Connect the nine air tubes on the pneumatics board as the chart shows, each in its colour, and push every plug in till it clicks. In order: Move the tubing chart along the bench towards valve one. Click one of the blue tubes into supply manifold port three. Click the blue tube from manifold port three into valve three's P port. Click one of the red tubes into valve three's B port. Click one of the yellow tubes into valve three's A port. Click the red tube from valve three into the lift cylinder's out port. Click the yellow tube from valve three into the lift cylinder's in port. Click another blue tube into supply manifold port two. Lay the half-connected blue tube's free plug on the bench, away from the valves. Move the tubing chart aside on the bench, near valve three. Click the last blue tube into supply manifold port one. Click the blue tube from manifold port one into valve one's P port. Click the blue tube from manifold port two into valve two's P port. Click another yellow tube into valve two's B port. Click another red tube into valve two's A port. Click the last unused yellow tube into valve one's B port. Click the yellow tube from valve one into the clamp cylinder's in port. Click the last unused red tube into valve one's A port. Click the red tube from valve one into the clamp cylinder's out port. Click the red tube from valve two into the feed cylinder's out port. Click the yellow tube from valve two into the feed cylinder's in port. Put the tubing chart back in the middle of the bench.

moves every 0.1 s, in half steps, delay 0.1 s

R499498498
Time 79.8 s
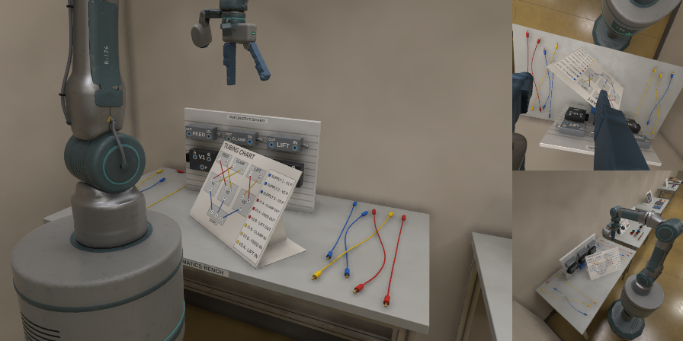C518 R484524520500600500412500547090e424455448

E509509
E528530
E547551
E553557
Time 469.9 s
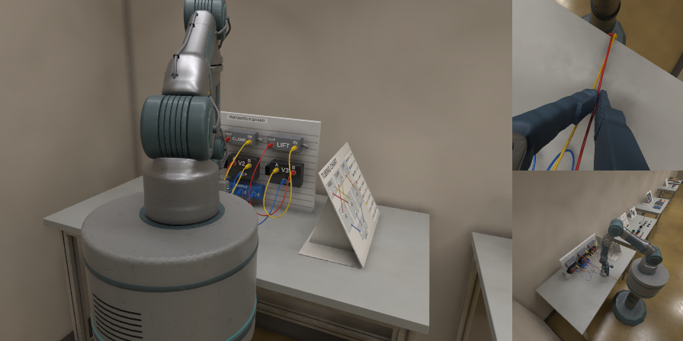C518 R465636523496597477402500519003e467481517

hold
hold
hold
hold
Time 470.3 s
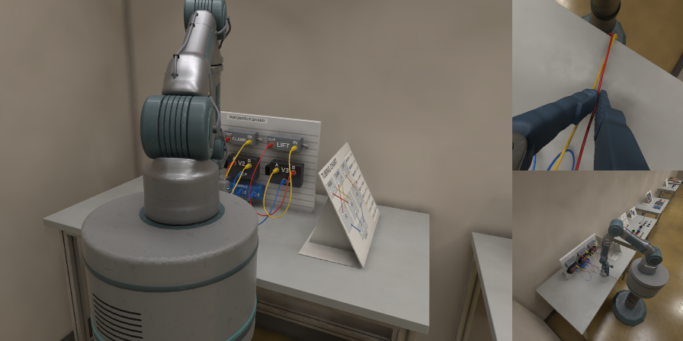C518 R465636523496597477402500519003e467481517

hold
hold
hold
hold
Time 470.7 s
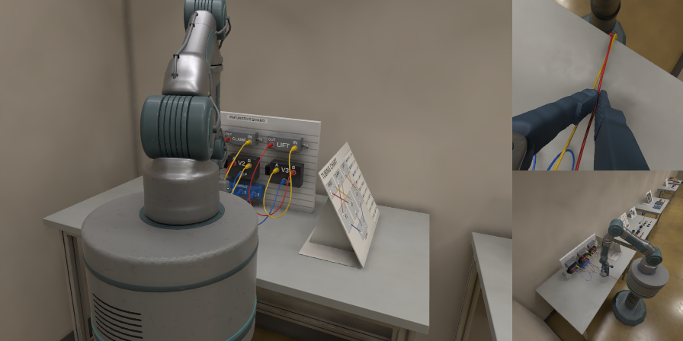C518 R465636523496597477402500519003e466481517

R502490498
R501480496502496498500
R499466496505492493500
R498452498506490489500
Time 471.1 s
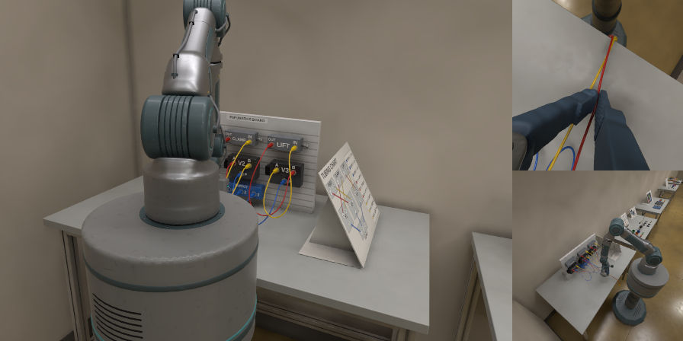C518 R465632523499598478401502517003e465477515

R496438501506490489500
R496430501506490489500
R492424503506492487500
R489420506504496487500
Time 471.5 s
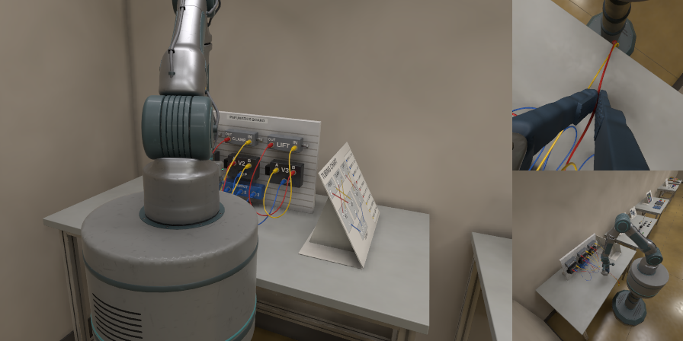C518 R464620523507598483401509510003e461468507

R485418510503500492500
R484418514501504494500
R480422519498512498500
R475428522494518501500
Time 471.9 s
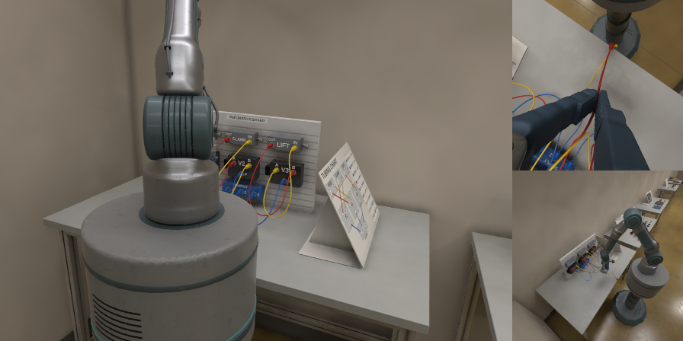C518 R460600527513598485402515514003e456454491

R472434527493522505500
R470440531491526508500
R469446532492530510500
R468454531493530511500
